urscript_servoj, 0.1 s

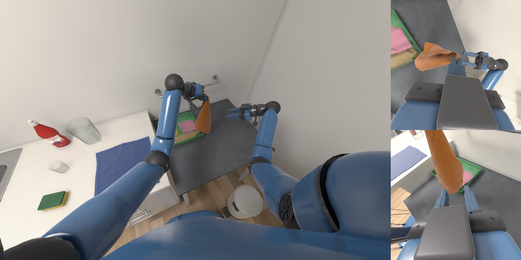R joints 31 31 82 65 -103 -71, 620 -315 1066, 42 78 -46, 88 -47 0, 40. L joints -25 45 88 28 -92 20, 646 -161 1188, 33 -67 -67, -39 -74 55, 2. Torso joints 711. Base. Head -10 52. Camera 105 -13 1630, 60 -11 -79, -17 -98 0
servoj([0.5494, 0.5342, 1.4303, 1.1408, -1.8001, -1.2391]) # right
rq_move(146) # right
servoj([-0.4337, 0.7924, 1.5316, 0.4848, -1.6007, 0.3498]) # left
rq_move(250) # left
set_torso([0.711])
set_base([0.000, 0.000, 0.0000])
set_head([-0.1758, 0.9092])

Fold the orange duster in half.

servoj([0.5769, 0.5234, 1.3972, 1.1773, -1.7921, -1.2868]) # right
servoj([-0.4338, 0.7928, 1.5310, 0.4845, -1.6005, 0.3507]) # left
rq_move(246) # left
